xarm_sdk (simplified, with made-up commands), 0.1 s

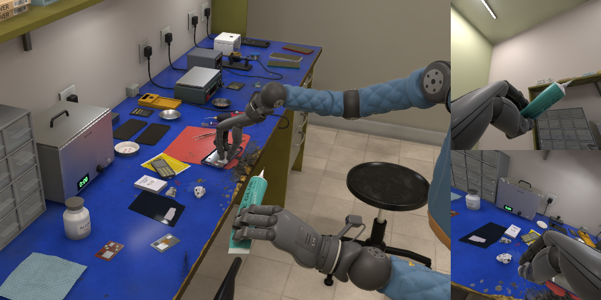R 540 -544 875, 20 17 -97, 62 -78 -1, 1, tips 16 38 124, 24 55 126, 6 57 125, -13 48 121. L 748 -24 1049, 53 -77 -35, -58 -3 -81, 9, tips 17 -33 123, 25 -60 125, 6 -57 124, -13 -53 121. Camera 1112 643 1616, -38 -79 -48, -91 41 3
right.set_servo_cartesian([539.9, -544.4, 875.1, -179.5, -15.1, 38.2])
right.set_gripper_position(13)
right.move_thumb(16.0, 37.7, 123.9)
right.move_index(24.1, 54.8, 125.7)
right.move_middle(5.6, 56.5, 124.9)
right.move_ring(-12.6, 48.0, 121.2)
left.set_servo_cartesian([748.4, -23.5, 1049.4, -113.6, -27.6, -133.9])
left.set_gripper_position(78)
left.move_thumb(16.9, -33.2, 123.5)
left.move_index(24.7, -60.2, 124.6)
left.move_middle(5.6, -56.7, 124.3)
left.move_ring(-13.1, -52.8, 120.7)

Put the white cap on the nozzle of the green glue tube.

right.set_servo_cartesian([546.4, -506.0, 908.2, -179.5, -20.0, 39.7])
right.set_gripper_position(0)
right.move_thumb(19.0, 49.7, 119.9)
right.move_index(23.2, 45.3, 122.1)
right.move_middle(5.6, 51.6, 122.9)
right.move_ring(-12.3, 48.0, 121.2)
left.set_servo_cartesian([748.5, -23.8, 1049.2, -113.6, -27.6, -133.8])
left.set_gripper_position(0)
left.move_thumb(18.3, -40.1, 121.6)
left.move_index(24.7, -56.5, 123.5)
left.move_middle(5.6, -55.5, 124.0)
left.move_ring(-13.1, -52.0, 120.3)
